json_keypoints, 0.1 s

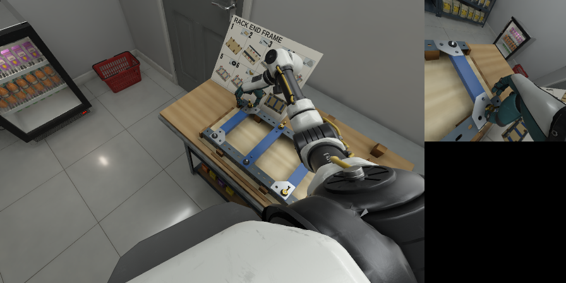R 512 -424 101, 0 1 -100, 66 75 1, 46, tips 17 17 125, 23 78 126, 7 78 125, -10 40 66, -21 39 59. Base. Head -26 57. Camera 55 -36 709, 48 -23 -84, -44 -90 0
{"arm": {"points": [512.1, -424.5, 221.3, 490.6, -448.3, 101.0, 534.2, -399.0, 101.5], "thumb": [16.6, 17.1, 124.5], "index": [23.3, 78.1, 125.7], "middle": [6.6, 77.8, 125.5], "ring": [-9.9, 40.1, 66.2], "little": [-21.0, 39.0, 59.5]}, "base": [0.0, 0.0, 0.000], "head": [-0.451, 1.001]}

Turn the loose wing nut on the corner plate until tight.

{"arm": {"points": [511.1, -425.4, 221.2, 496.5, -441.5, 101.1, 526.2, -408.0, 101.4], "thumb": [14.6, 29.1, 124.5], "index": [23.3, 65.1, 125.7], "middle": [6.6, 65.8, 125.5], "ring": [-9.9, 40.2, 65.7], "little": [-21.6, 39.1, 59.0]}, "base": [-0.1, -0.1, 0.000]}
